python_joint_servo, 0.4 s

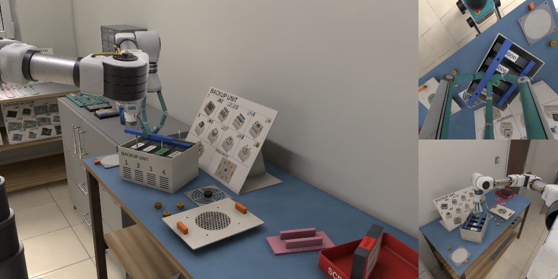R joints 82 47 -81 120 88 -98 45, 501 -163 1004, -4 -2 -100, 88 47 -5, 12, tips 0 -17 199, 7 8 197, -7 8 197. Torso joints 416. Base. Camera -37 -1368 1463, 51 79 -35, 84 -54 1
arm.servo_j([1.427, 0.812, -1.407, 2.089, 1.529, -1.705, 0.782])
arm.gripper.move(0.012)
arm.move_thumb(0.000, -0.017, 0.199)
arm.move_index(0.007, 0.008, 0.197)
arm.move_middle(-0.007, 0.008, 0.197)
torso.move(0.416)
base.move(0.000, 0.000, 0.000)

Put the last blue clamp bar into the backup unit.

arm.servo_j([1.411, 0.812, -1.416, 2.089, 1.509, -1.692, 0.781])
arm.gripper.move(0.000)
arm.move_thumb(0.000, -0.005, 0.195)
arm.move_index(0.002, 0.001, 0.194)
arm.move_middle(-0.002, 0.001, 0.195)
